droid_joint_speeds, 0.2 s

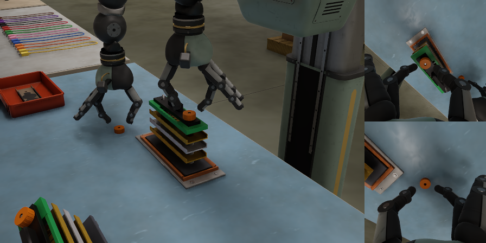R joints 111 18 -133 106 -50 9 -150, 496 -115 40, 1 1 -100, 81 -59 0, 39, tips 0 -30 145, 23 101 131, 0 27 146, -23 102 129. L joints 121 29 -119 125 -65 15 -38, 427 128 157, 0 1 -100, 77 -64 0, 33, tips 0 26 145, 23 -102 130, 0 -24 147, -23 -101 131. Torso joints 728. Base. Camera 813 776 488, -44 -78 -45, -87 50 -1

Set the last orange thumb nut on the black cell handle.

[0.01, 0.00, 0.00, 0.01, 0.00, 0.01, 0.00, 0.69, 0.000, 0.000, 0.000, 0.000, 0.000, 0.000, 0.000, 0.000, 0.000, 0.000, 0.000, 0.000, -0.11, 0.04, 0.12, -0.02, -0.12, -0.03, 2.14, 0.74, 0.000, 0.000, 0.000, 0.000, 0.000, 0.000, 0.000, 0.000, 0.000, 0.000, 0.000, 0.000, -0.004, 0.000, 0.000, 0.00]
